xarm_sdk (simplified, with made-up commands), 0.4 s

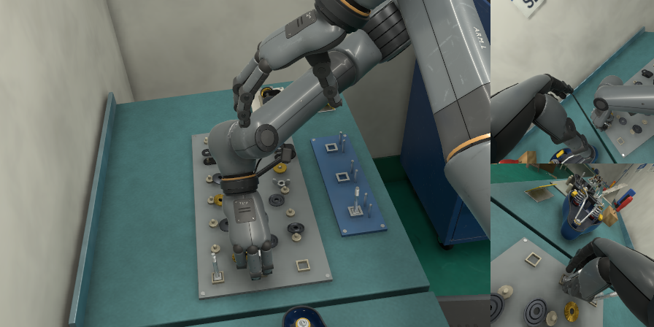R 558 94 31, -1 2 -100, -12 99 2, 17, tips 17 30 123, 25 64 124, 6 64 124, -13 40 67. L 497 91 369, 0 0 -100, -100 0 0, 96, tips 17 13 122, 29 -106 123, 6 -107 125, -18 -107 121. Camera 516 642 753, 7 -75 -66, -100 -1 -8
right.set_servo_cartesian([558.4, 94.2, 31.0, 178.9, -0.4, -173.2])
right.set_gripper_position(148)
right.move_thumb(16.8, 30.4, 123.4)
right.move_index(25.0, 63.5, 124.3)
right.move_middle(5.6, 63.6, 124.3)
right.move_ring(-13.1, 40.4, 66.6)
left.set_servo_cartesian([496.5, 91.2, 368.8, 180.0, 0.0, -90.0])
left.set_gripper_position(850)
left.move_thumb(17.0, 12.7, 122.0)
left.move_index(29.1, -106.0, 123.5)
left.move_middle(5.6, -106.9, 124.6)
left.move_ring(-18.0, -107.0, 121.0)

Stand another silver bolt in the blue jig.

right.set_servo_cartesian([558.8, 94.6, 27.4, 178.8, -0.4, -173.1])
right.set_gripper_position(153)
right.move_thumb(16.9, 30.8, 123.4)
right.move_index(25.1, 64.1, 124.9)
right.move_middle(5.6, 64.1, 124.4)
right.move_ring(-13.3, 40.4, 66.3)
left.set_servo_cartesian([497.0, 91.8, 368.5, 180.0, 0.0, -90.0])
